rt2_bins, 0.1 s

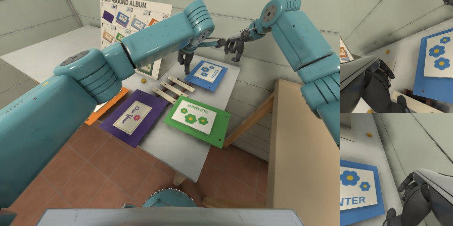R 744 -290 924, 1 0 -100, 98 21 1, 29, tips 16 17 107, 16 77 107, 6 44 74. L 653 -61 923, 0 0 -100, -98 -20 0, 29, tips 16 -17 107, 16 -77 107, 6 -43 74. Base. Head 0 54. Camera 200 0 1218, 58 0 -81, 0 -100 0

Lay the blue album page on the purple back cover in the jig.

0 127 127 124 128 128 128 179 128 128 128 128 128 128 128 128 128 128 126 124 128 128 128 178 128 128 128 128 128 128 128 128 128 128 128 128 128 128
